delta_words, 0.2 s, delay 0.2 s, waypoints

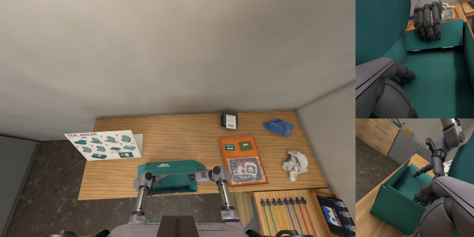R 130 942 -89, -22 97 -8, -98 -22 -2, 55, tips 15 13 124, 24 82 125, 5 83 126, -14 83 122, -35 80 110. L -85 977 -82, 24 95 -19, -78 7 -63, 96, tips 19 16 122, 26 -105 124, 5 -107 125, -16 -110 121, -40 -102 103. Base. Head 0 69. Camera 1793, 0 93 36, 100 0 0

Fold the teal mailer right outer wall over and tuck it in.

R right 7 down 4 tipright 4 close 16t500500500i499495499m500491498r500497500l500499500 L right 3 down 12 near 9 tipaway 1 tipright 2 close 3t494495502i500500500m500500500r500505501 B500500500 E500500
